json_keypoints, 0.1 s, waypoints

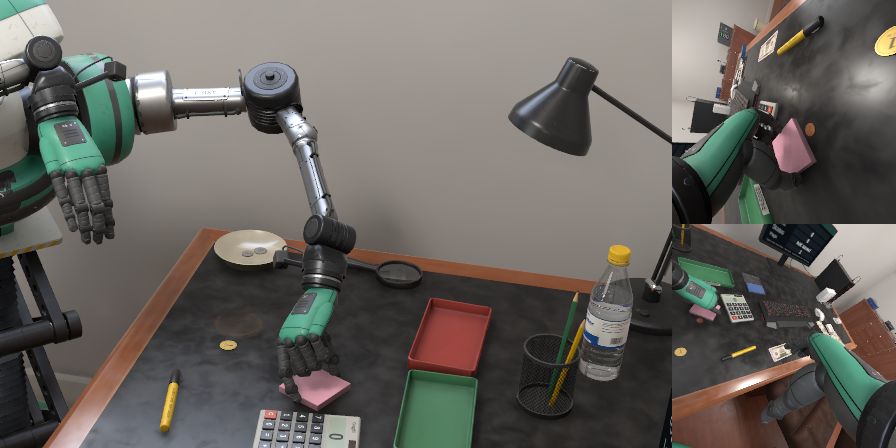R 469 45 274, 0 0 -100, 100 0 0, 96, tips 15 -12 123, 21 106 124, 4 106 125, -13 107 122, -28 104 102. L 656 308 15, 40 12 -91, -30 95 -1, 47, tips 14 -5 124, 15 -90 125, 6 -45 63, -11 -43 56, -22 -42 51. Camera 1802 -448 986, -73 50 -46, 55 84 4
{"right": {"points": [469.0, 45.4, 394.1, 410.9, 45.3, 274.2, 526.9, 45.4, 274.1], "thumb": [14.9, -12.0, 123.1], "index": [21.1, 105.6, 124.2], "middle": [3.9, 106.3, 125.3], "ring": [-12.6, 106.7, 121.6], "little": [-28.2, 104.3, 102.2]}, "left": {"points": [608.0, 294.2, 123.8, 646.3, 340.4, 14.6, 666.5, 276.4, 15.2], "thumb": [13.9, -5.0, 124.3], "index": [15.3, -89.7, 125.3], "middle": [6.1, -44.6, 62.8], "ring": [-10.5, -42.8, 55.5], "little": [-22.2, -41.6, 50.6]}}

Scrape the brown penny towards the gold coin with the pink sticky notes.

{"right": {"points": [468.4, 45.1, 394.6, 410.4, 45.2, 274.6, 526.4, 45.1, 274.6]}, "left": {"points": [585.8, 287.8, 117.9, 626.4, 327.0, 8.8, 642.1, 277.3, 9.3], "thumb": [14.4, -29.1, 122.4], "index": [17.0, -65.0, 123.3], "middle": [6.1, -44.1, 63.4], "ring": [-10.8, -43.0, 55.4], "little": [-21.8, -41.5, 50.5]}}
